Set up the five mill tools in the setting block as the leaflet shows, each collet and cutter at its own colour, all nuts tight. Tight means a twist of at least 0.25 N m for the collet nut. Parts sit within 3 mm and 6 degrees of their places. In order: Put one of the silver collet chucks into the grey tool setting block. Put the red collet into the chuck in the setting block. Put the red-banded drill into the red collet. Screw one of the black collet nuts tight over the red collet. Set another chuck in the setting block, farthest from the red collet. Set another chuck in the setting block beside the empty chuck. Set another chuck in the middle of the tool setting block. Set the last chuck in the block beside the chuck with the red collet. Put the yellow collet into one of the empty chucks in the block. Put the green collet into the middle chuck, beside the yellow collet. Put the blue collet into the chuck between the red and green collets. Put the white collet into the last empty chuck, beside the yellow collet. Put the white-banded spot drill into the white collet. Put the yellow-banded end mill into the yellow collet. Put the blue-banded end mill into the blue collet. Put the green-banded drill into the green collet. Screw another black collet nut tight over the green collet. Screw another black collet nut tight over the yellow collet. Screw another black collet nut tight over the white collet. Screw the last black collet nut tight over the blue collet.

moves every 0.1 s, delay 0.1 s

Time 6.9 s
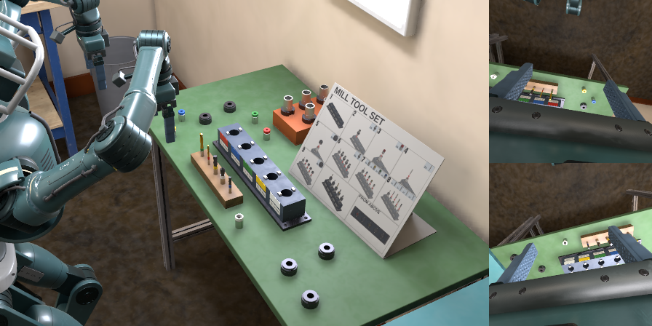C538 R455714565500600500457500590110e449672491 L408709616500600499457501590110e349668662

hold
R500497500 L500498500
R500491500e500491500 L500491500e500491500
R500483500e500482500 L500483500e500482500
R500477500e500478500 L500476500e500478500
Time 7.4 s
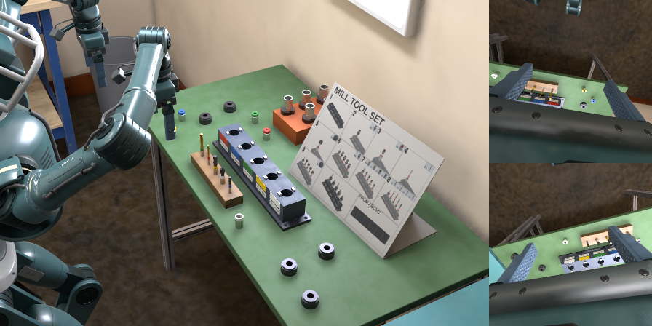C538 R455711565500600500457500590110e448671491 L408706616500600499457501590110e349667662

R500475500e499478501 L500475500e500478499
R500477500e499479501 L500477500e500479499
R500480500e500480500 L500480500e500480500
R500481500e501481500 L500481500e500481501
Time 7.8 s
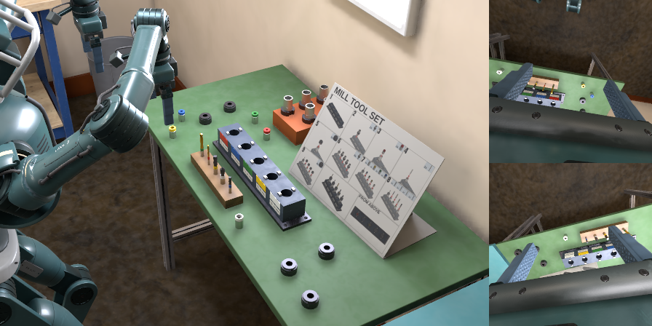C538 R455700565500600500457500590110e448661492 L408696616500600499457501590110e349657662

R500481500e501480500 L500481500e500480501
R500486500e501481499 L500485500e500480501
R500494500e501489499 Le500489501
hold
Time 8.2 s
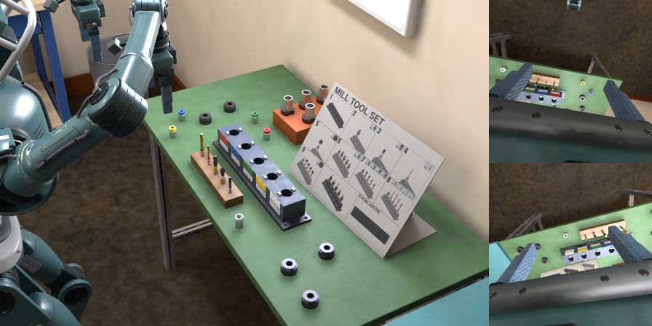C538 R455693565500600500457500590110e449652491 L408689616501600499457501590110e349648662

hold
hold
hold
hold
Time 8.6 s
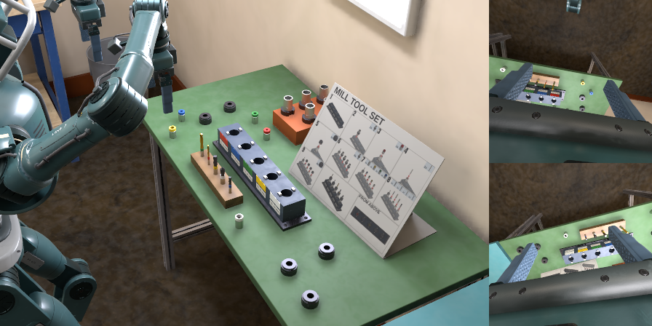C538 R455694565500600500457500590110e449652491 L408689616500600499457501590110e349648662

B505502498
B513505495
R501500501 B524509491
B534512487
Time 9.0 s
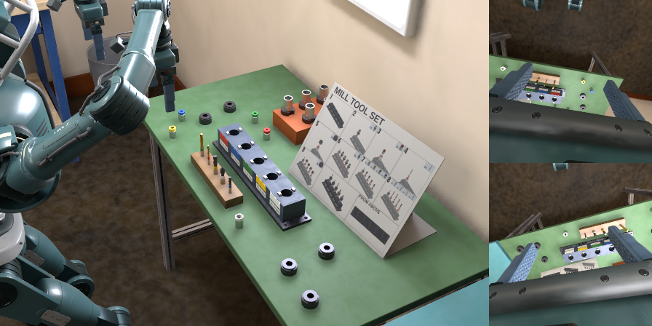C538 R458693566500600500458500591110e450652493 L411689618501600499458501591110e352648664

B543515483
B550517480
B555519478
B559521477
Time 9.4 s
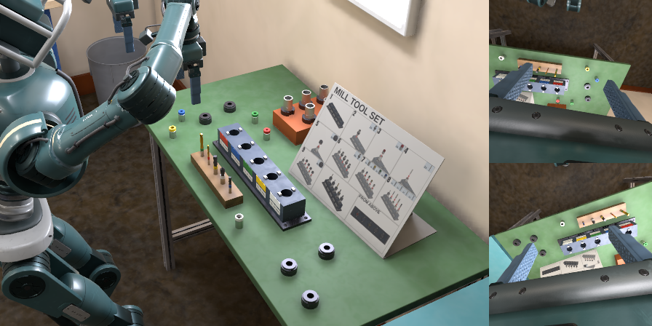C538 R474693575500600500463500593110e461652501 L430689630501600499463501593110e371648677

B562522476
B562522475
B561521475
B559520477
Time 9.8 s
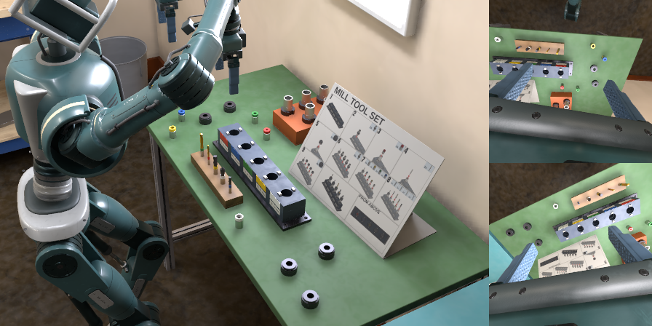C538 R496693586500600500470500595110e477652513 L457689644500600499470501595110e401648695

B555519479
B548517481
B540515483
B531512487
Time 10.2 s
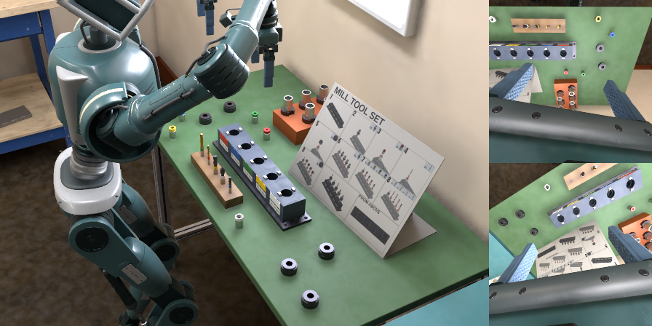C538 R517694594500600500476500597110e493652522 L480689654500600499476501597110e429648709

B522508491
B512504495
hold
hold
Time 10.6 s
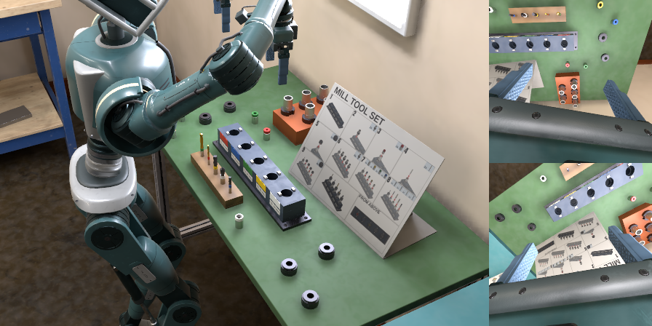C538 R524694596500600500478500598110e500652526 L489689657500600499479501598110e441648715

hold
hold
hold
R498506490500501500500 L504504503500496501460
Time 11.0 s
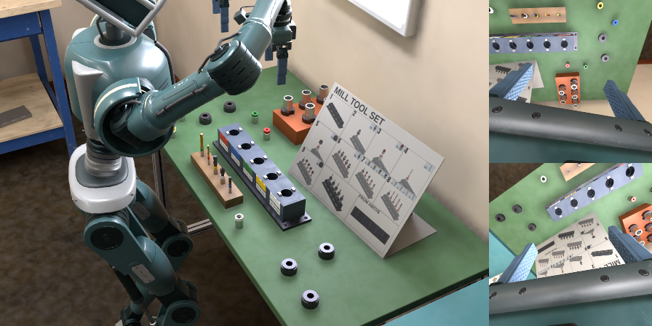C538 R523693596500600500478500598110e500652526 L488689657500600499479501598110e441648715

R496512479500502500500 L508508505501492501460
R495519468500503500500 L513512508501488501460
R493524460500504500500 L517515510500485502460
R492527455500504500500e485519457 L519516511499483502460
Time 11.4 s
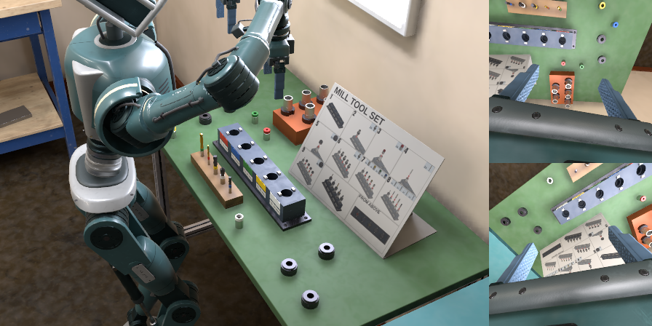C538 R521700585500600500482500598110e499655517 L493693660498600500465500594088e443649715

R492527454499504501500 L519517511499482501463
R492527454499504501500 L519517511499482501500e506503500
R492528454500505500500 L520517512499482502500e507503499
R492527454500505500500 L520517512499482502500e508504499
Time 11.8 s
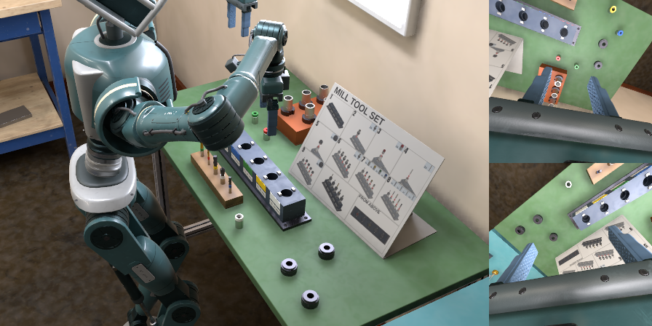C538 R518712566500600500488500599110e492665499 L501700665496600497441500581052e446651715

R491527453499504500500 L519517512499482501500
R491527454499504500500 L520517511499482500500
R492528454500505500500 L520518511499482501500
R492528453500505501500 L520518511498483501500
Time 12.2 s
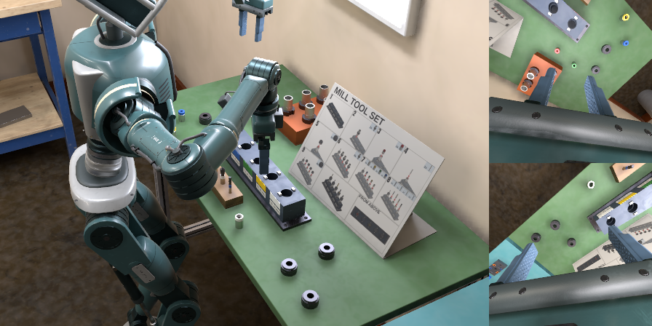C538 R514724545501600500495500600110e479681483 L510708670495600494421500562047e450653715

R491528453499504501500 L520517511498483500500
R491527454499504500500 L520517512499482500500e511513504
R492527454499504500500 L520517512499482501500
R493527455499504500500 L520518512498482501500
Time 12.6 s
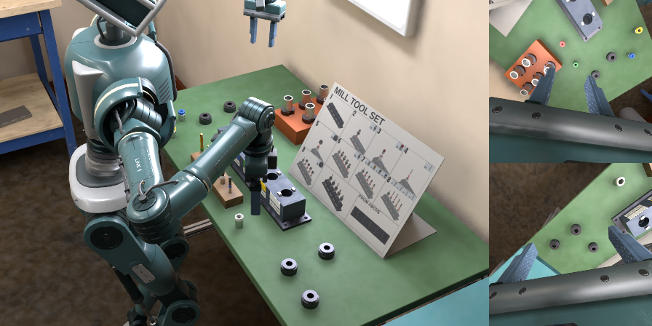C538 R510736525500600501502499600110e462701474 L519715675496599490408500538047e455657716

R493526457499504500500e462524498 L520518511498482500500e510513502
R494520466499504500500e469511499 L521517511498482499500e510516504
R496514476e480501500 L521517512498482500500
R499507488 L521517512498482500500
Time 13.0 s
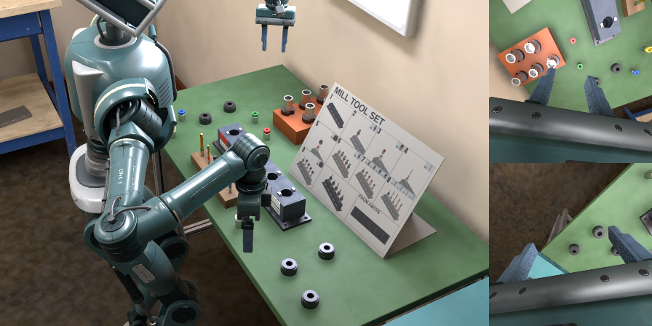C538 R507746509500600500508500600110e446712473 L528723680498599485401500512047e460663717

R500502496 L521517511498482499500
L520517511499482499500
L520518512499482499500e510515501
L521517512498482499500e510516501
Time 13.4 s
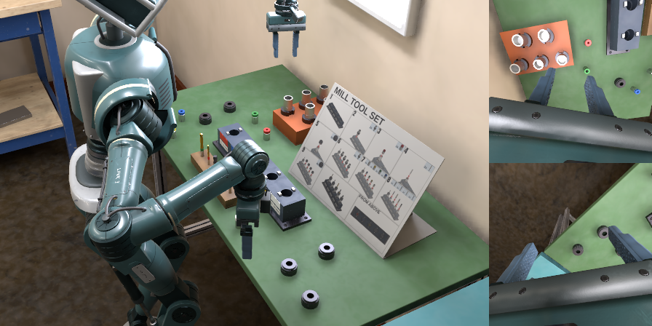C538 R507747507500600500508500600110e443712473 L537731685503599483401500484047e464668716

L521517512498482499500e510514499
L521517511498483499500e510510496
L521517512498482499500e510509495
L521517512499482498500e510511496
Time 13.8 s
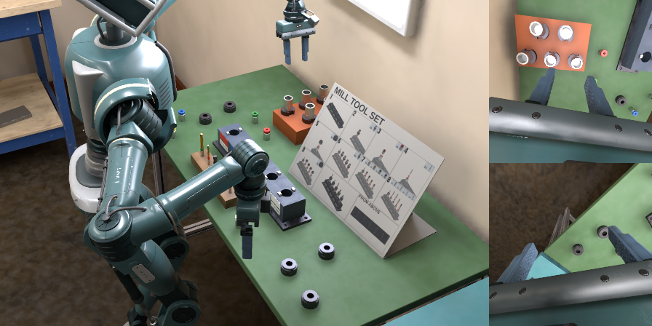C538 R507747507500600500508500600110e443711473 L547738690508598481409499458047e469674716

L521518512499482498500e511512495
L521518512499482498500
L521518512499482498500
L521518512499483498500
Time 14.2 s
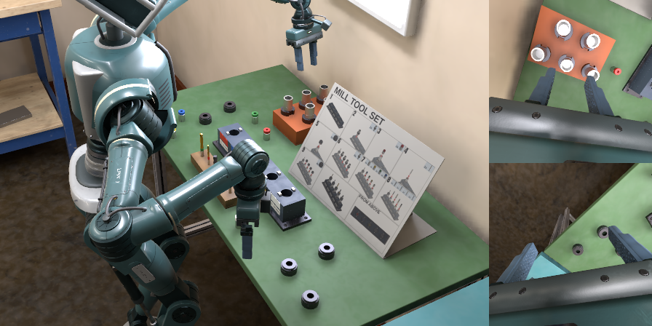C538 R507747507500600500508500600110e443712473 L556746695515597482424500435047e473679713

L520518512499483498500
L519519512499482498500e510519495
L519520511499482498500
L517521510499483498500
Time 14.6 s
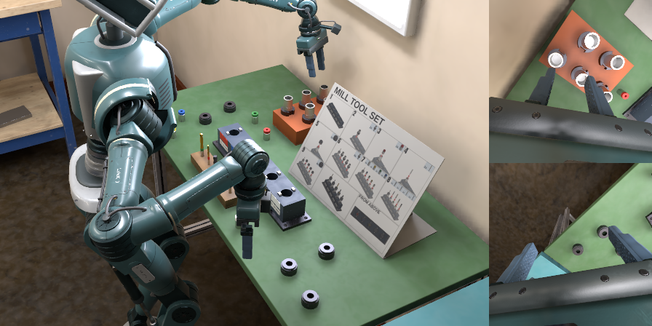C538 R507747507500600500508500600110e443711473 L565754700522596485444499417047e478686710

L516520509500484497500
L510517507500487498500
L505513504500491499500
L503507502500495499500
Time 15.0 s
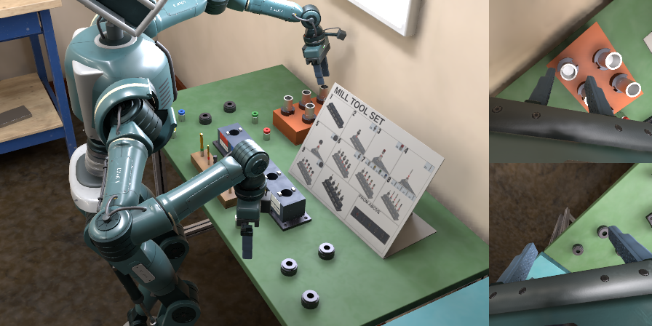C538 R507747507500600500508500600110e443711473 L570762704527596489464499407047e482692707

hold
hold
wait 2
L500509499
L501517498
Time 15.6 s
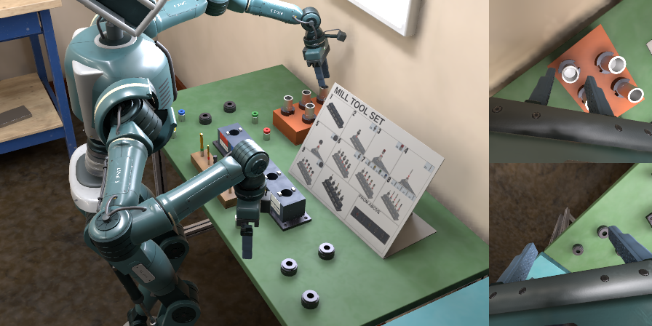C538 R507747507500600500508500600110e443711473 L571764704528596490466500406047e482693706

L501521498
L501519499
L500513500
L500506500
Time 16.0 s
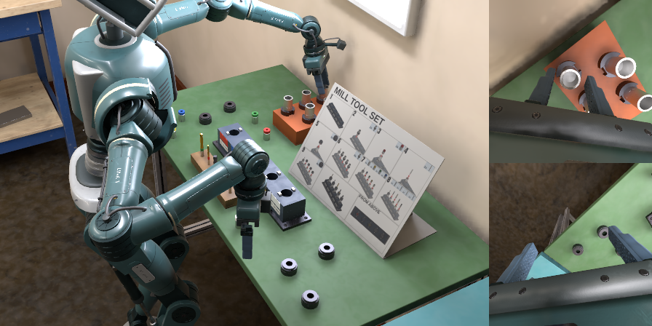C538 R507747507500600500508500600110e443711473 L571772704528596490466500406047e484698705

hold
hold
L500500500500500500472
hold
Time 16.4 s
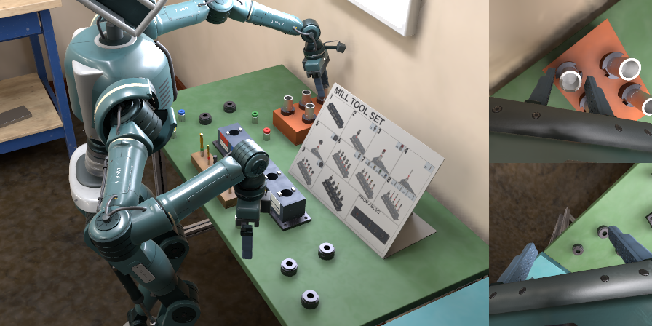C538 R507747507500600500508500600110e443711473 L571773704528596490466500406046e484699705

hold
hold
hold
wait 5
L499500499
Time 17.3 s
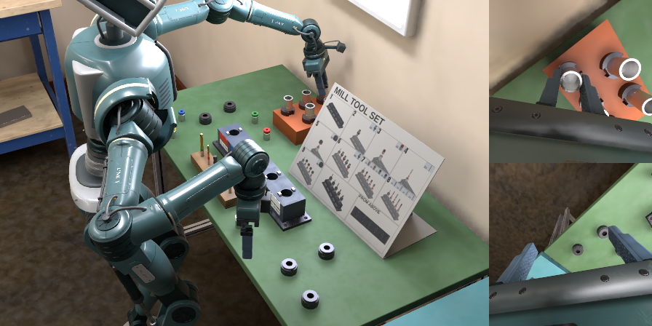C538 R507747507500600500508500600110e443711473 L571773704528596490466500406030e484699705

hold
hold
L499492500
L499482500
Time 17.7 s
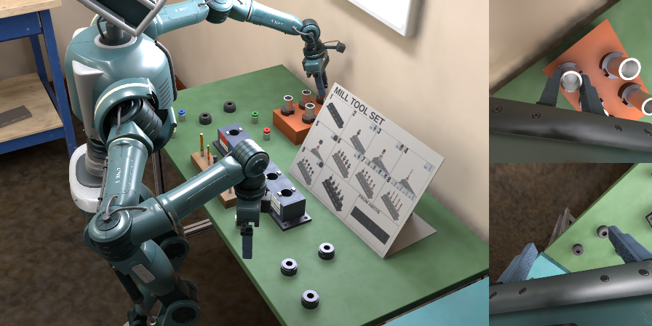C538 R507747507500600500508500600110e443711473 L571773704528596490466500406030e484699705

L500469500
L501462499500499499500
L499458499500493499500
L496459498500487500500
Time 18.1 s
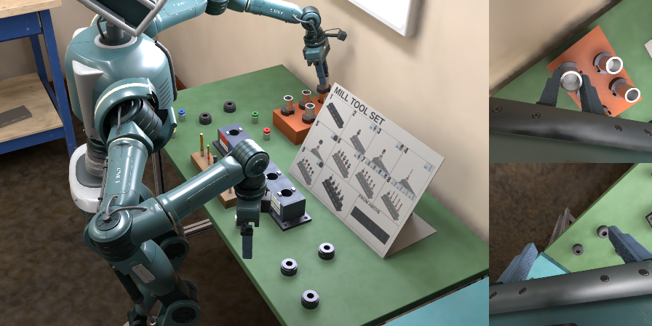C538 R507747507500600500508500600110e443711473 L571761703528596490468500405030e482693706

L490459494500483500500
L484462488500482499500e482473513
L476469483500482499500e478477516
L471477480500483500500e479478513
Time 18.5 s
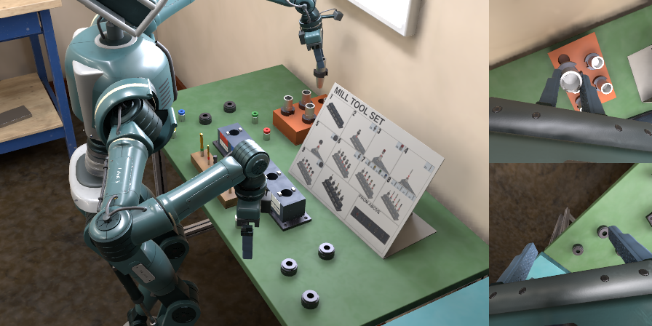C538 R507747507500600500508500600110e443711473 L565744700530595498493500400030e477680710

L467485477500482500500e480482512
L466492475500482500500
L464498474499482500500
L464500474499482500500e489494506
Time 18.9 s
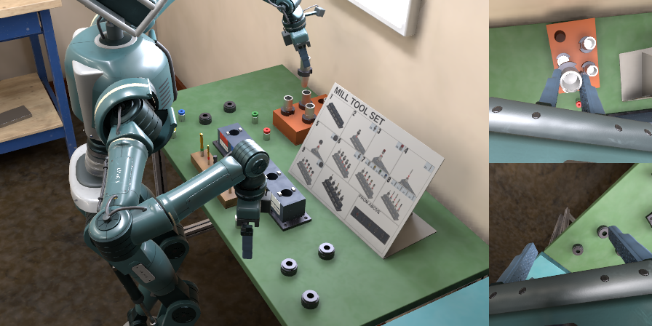C538 R507747507500600500508500600110e443711473 L551739690529596506519501402030e468672715

L465502474500482500500e493497504
L465504475500482500500e496492499
L465504475500482500500e498488495
L464504474500482500500e500489493
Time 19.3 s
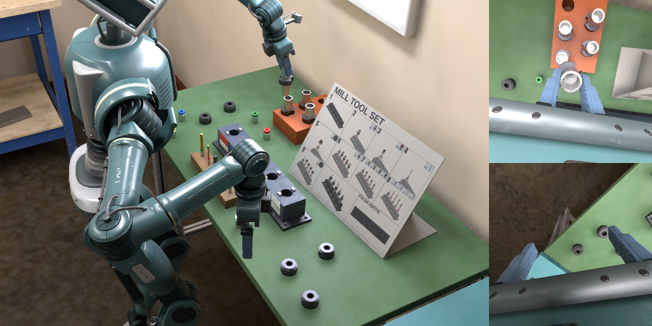C538 R507747507500600500508500600110e443711473 L535741679526596514545500411030e464668717

L464503474499482500500e502489491
L465503475499482500500e504489489
L464504475500482500500e506489487
L464505475500482500500e508490484
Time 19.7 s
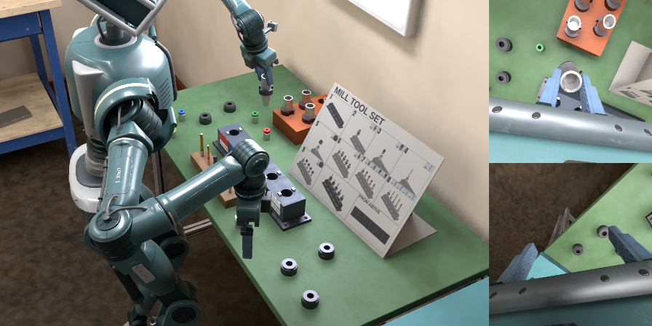C538 R507747507500600500508500600110e443711473 L520743668522596520567500426030e465664713

L464506474500482500500e510491482
L465507474500482500500e513492480
L467510476500483500500e514494479
L470512479500484500500e515497479
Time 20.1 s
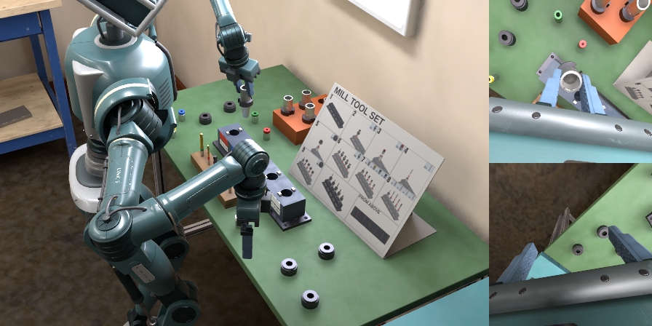C538 R507747507500600500508500600110e443711473 L504747656516595525584500446030e469660705

L478513485500487500500e513501483
L487512491500491500500e510503488
L494507496500495500500e506502494
Le501500498
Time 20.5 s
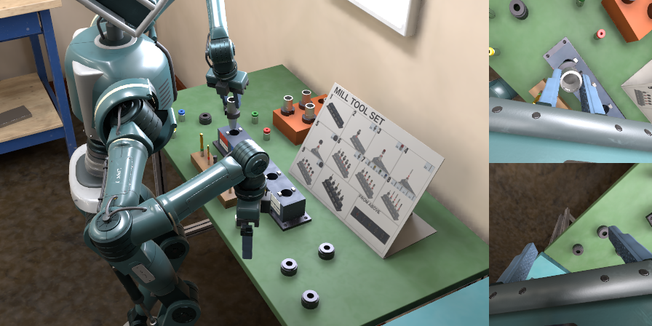C538 R507747507500600500508500600110e443711473 L496753651512595528592500461030e475660698

L500499500
hold
hold
hold
L502505504
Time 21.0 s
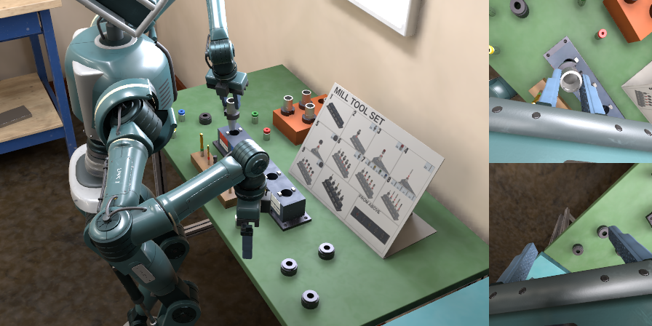C538 R507747507500600500508500600110e443712473 L496753651511595528592500462030e475660697

L504512507
L503518505
L501520502
L500519500
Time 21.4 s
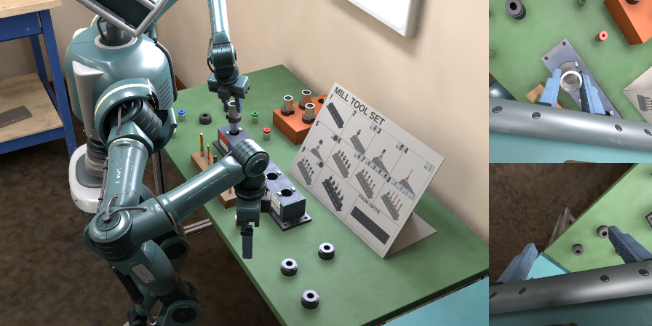C538 R507747507500600500508500600110e443712473 L497758653512595528592500462030e477663698

L500517499
L499513500500501500500
L499510500
L499509499e505513504
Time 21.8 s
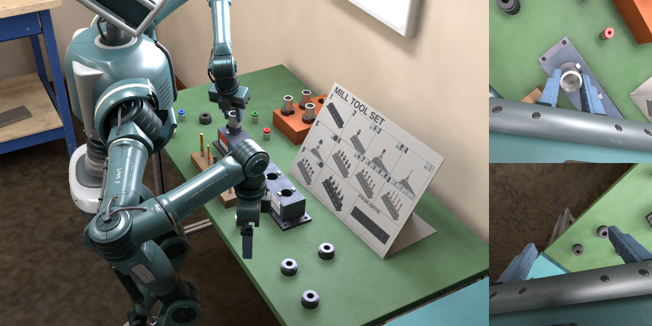C538 R507747507500600500508500600110e443712473 L497766653512595528592500462030e481668697

L499508499e505517505
L500504500e502509504
Le500502501
hold
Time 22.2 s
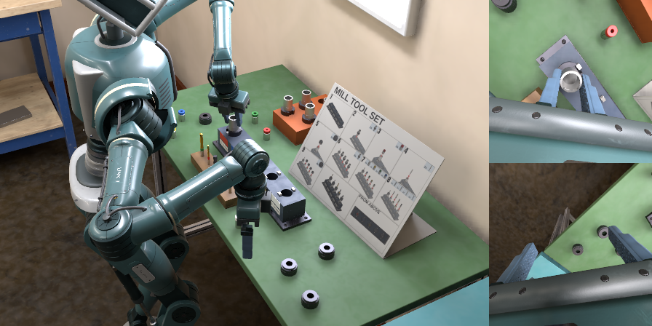C538 R507747507500600500508500600110e443711473 L497770653512595528592500461030e483673698

hold
L499499499
L499500500499500501513
hold
L500499500
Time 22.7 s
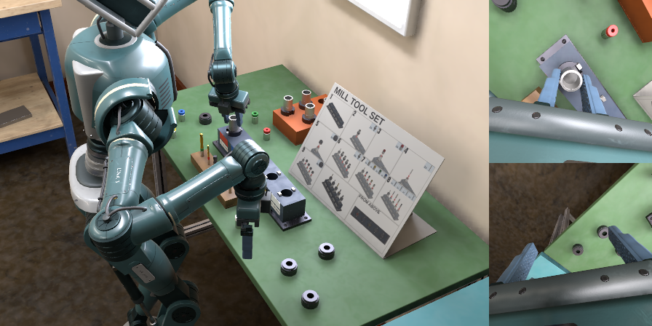C538 R507747507500600500508500600110e443711473 L497770653511596527592500461036e482673699

hold
L501499500
L500495500
L500490500
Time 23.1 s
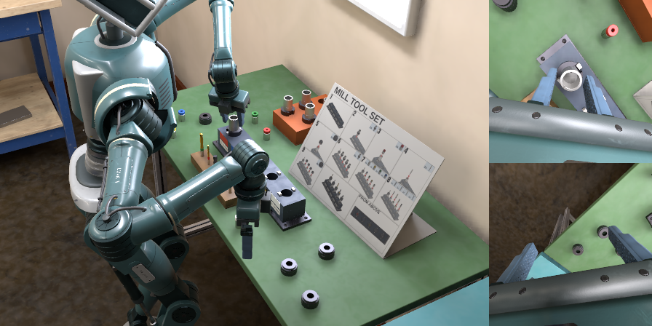C538 R507747507500600500508500600110e443711473 L497769653511596527592500461042e482673699

L500484500501500500500
L502480501500499500496
L512481507497499501500
L523486515494499503500
